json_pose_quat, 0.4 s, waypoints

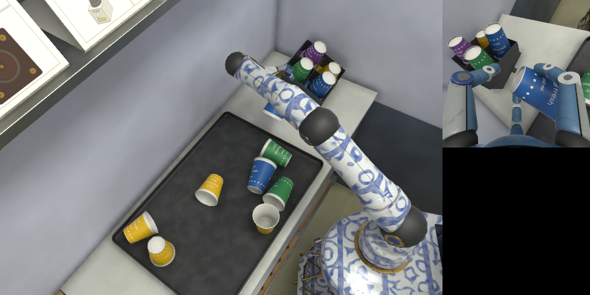R 384 -460 204, -59 -36 -72, 35 70 -63, 66, tips 0 -40 147, 35 22 147, -36 22 147. Base. Camera 399 397 1111, 15 -54 -83, -98 -16 -7
{"arm": {"position": [0.384, -0.460, 0.204], "rotation": [0.248, -0.274, -0.887, 0.278], "gripper": 0.066, "thumb": [0.000, -0.040, 0.147], "index": [0.035, 0.022, 0.147], "middle": [-0.036, 0.022, 0.147]}, "base": [0.000, 0.000, 0.000]}

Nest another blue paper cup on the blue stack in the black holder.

{"arm": {"position": [0.276, -0.503, 0.283], "rotation": [0.219, -0.315, -0.676, 0.629], "gripper": 0.050, "thumb": [0.000, -0.039, 0.147], "index": [0.031, 0.020, 0.146], "middle": [-0.032, 0.020, 0.146]}}
